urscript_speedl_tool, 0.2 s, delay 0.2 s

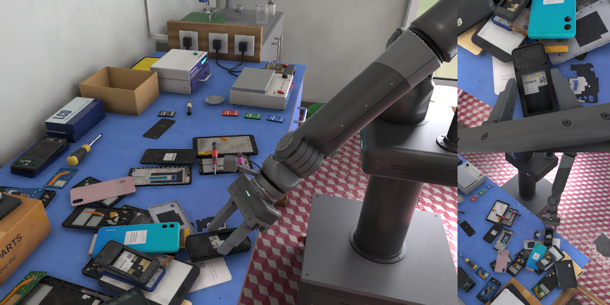R -19 546 537, -66 71 -24, -36 -2 93, 52. Camera 582, 0 55 84, 100 0 0

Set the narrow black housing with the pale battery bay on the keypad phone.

speedl(in_tool([-0.027, 0.001, -0.022, 0.01, -0.07, 0.01]), a=5)
rq_move(157)
